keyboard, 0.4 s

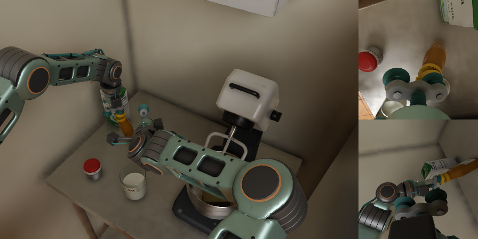R -91 631 616, -9 32 94, 24 93 -29, 40. L -227 773 774, -4 100 -3, 87 5 50, 0. Camera 967, 1 72 69, 100 -1 0

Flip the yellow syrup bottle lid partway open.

L> f3 w1
